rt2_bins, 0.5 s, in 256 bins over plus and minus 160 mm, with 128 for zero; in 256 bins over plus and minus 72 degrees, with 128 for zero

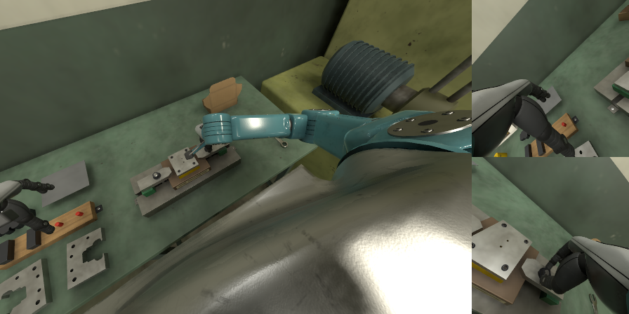R 430 -132 957, 0 1 -100, 99 -11 0, 5, tips 15 33 123, 16 61 124, 7 45 62. L 424 294 1051, 0 0 -100, -100 0 0, 96, tips 15 12 123, 21 -106 124, 4 -106 125. Base. Head -34 59. Camera 96 -37 1441, 42 -28 -86, -55 -83 0

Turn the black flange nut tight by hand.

0 128 129 129 129 128 106 230 126 118 131 127 137 131 128 128 128 128 128 128 128 128 128 0 128 128 128 128 128 128 128 128 128 128 128 128 128 128
